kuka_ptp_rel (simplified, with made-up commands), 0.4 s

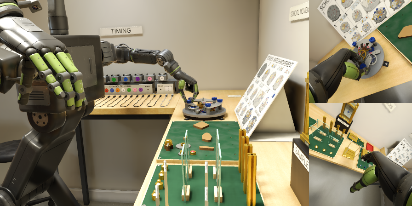R joints -19 79 61 116 86 -96 16, 348 -456 255, 0 0 -100, 100 0 0, 96, tips 15 -12 123, 21 106 124, 4 106 125, -13 107 122, -28 104 102. L joints 101 107 -106 129 59 -58 43, 351 447 64, 0 0 -100, -97 -23 0, 11, tips 26 -34 123, 25 -63 126, 5 -57 124, -10 -42 56, -22 -41 51. Torso joints 430. Base. Camera 683 -835 344, -36 91 -21, 93 35 -5

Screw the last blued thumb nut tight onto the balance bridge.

R: PTP_REL {A1 0.02, A2 -0.05, A3 0.04, A4 0.04, A5 0.00, A6 -0.05, A7 -0.01}
L: PTP_REL {A1 0.43, A2 -0.90, A3 1.26, A4 1.50, A5 -2.41, A6 -4.77, A7 6.94}
L: GRIP(15.6)
L: SET_thumb({thumb_x 15.9, thumb_y 30.4, thumb_z 12.2})
L: SET_index({index_x 4.2, index_y -22.6, index_z 7.4})
L: SET_middle({middle_x -1.9, middle_y -11.5, middle_z 4.6})
L: SET_ring({ring_x 1.4, ring_y 1.3, ring_z 0.1})
